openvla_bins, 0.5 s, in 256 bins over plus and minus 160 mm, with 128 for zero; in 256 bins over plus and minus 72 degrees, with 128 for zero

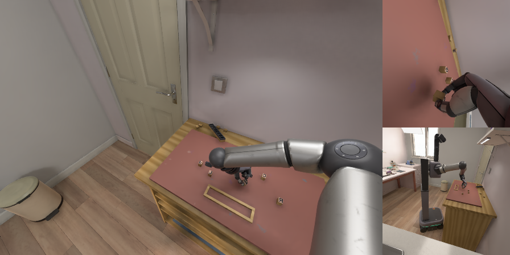R 222 225 560, 33 91 24, 77 -41 48, 5, tips 13 26 104, 13 51 105, 6 38 54, -9 35 49. Base. Head 0 40. Camera 1441, 0 -76 -64

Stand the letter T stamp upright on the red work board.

129 133 131 127 129 127 0 128 128 128 128 128 128 128 128 128 128 128 128 128 128 128 128 128
